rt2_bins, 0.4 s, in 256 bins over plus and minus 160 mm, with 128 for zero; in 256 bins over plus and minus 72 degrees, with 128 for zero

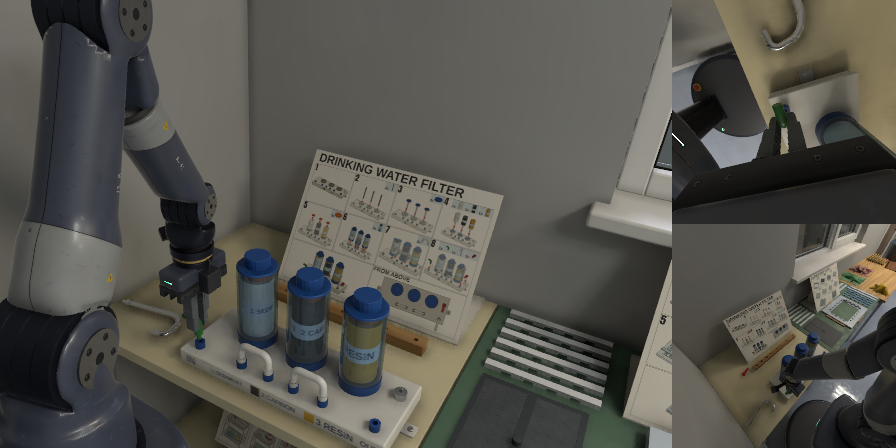R 361 78 87, 0 -1 -100, 100 0 0, 12. Base. Camera -217 -490 686, 79 42 -45, 50 -87 6

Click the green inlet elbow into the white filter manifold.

0 128 128 127 128 128 128 255 128 128 128
